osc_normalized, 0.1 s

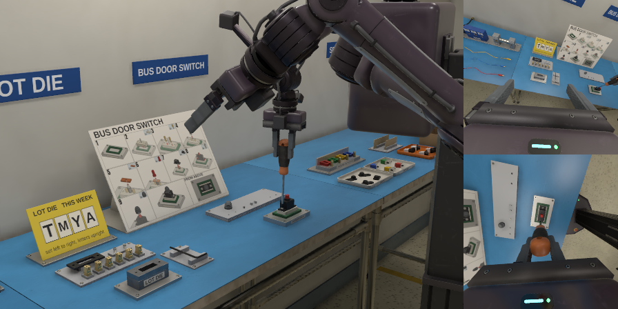R 365 -130 1101, 1 0 -100, -100 -2 -1, 31. L 255 463 1328, 73 -23 -64, -16 -97 16, 110. Base. Camera -199 1287 1510, 44 -86 -26, -89 -46 0

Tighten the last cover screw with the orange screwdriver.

[0.000, 0.000, 0.000, 0.000, 0.000, 0.000, 0.61, 0.000, 0.000, 0.000, 0.000, 0.000, 0.000, -1.00, 0.000, 0.000, 0.000]
